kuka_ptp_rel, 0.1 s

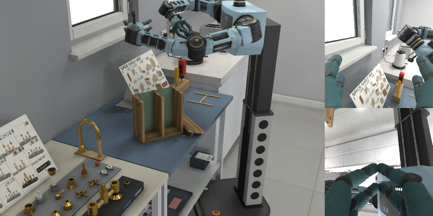R joints 85 79 -82 124 -34 83 10, 284 -160 1303, -47 69 -55, -83 -55 3, 0, tips 19 -7 130, 19 4 131, -19 5 131, -19 -6 131. L joints 74 11 -54 46 142 -76 14, 576 -64 1394, -20 -98 -2, -98 20 5, 112, tips 19 66 131, 19 -66 131, -19 -66 131, -19 66 131. Torso joints 928. Base. Camera 753 1930 1869, -14 -89 -43, -99 15 0

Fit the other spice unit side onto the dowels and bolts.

R: PTP_REL {A1 0.03, A2 -0.99, A3 -0.06, A4 -0.61, A5 -0.16, A6 -0.18, A7 0.40}
L: PTP_REL {A1 0.30, A2 -0.41, A3 0.13, A4 -1.70, A5 0.15, A6 -0.98, A7 -0.58}
L: GRIP(111.4)
SET_base({forward -9.3, left -5.2, turn_left -1.51})
